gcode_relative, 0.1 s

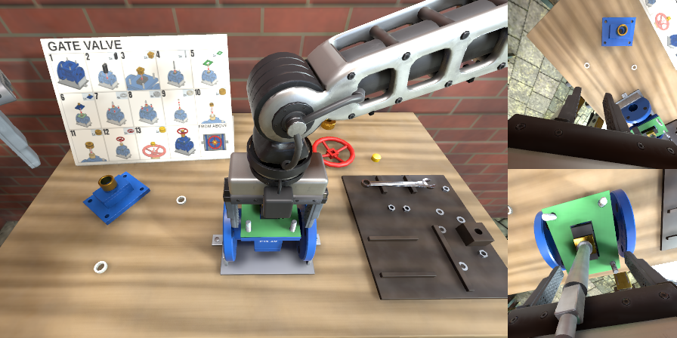R 307 -27 147, 0 0 -100, 0 -100 0, 101. L 305 285 269, 1 0 -100, 65 -76 0, 37. Base. Head 0 49. Camera 118 0 475, 66 0 -75, 0 -100 0

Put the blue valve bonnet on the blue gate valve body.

T1 G91 G1 X-8.4 Y-9.4 Z19.5 A0.0 B0.0 C-2.3 S101.2
T2 G91 G1 X15.1 Y4.0 Z-15.7 A0.0 B-0.1 C1.3 S36.9
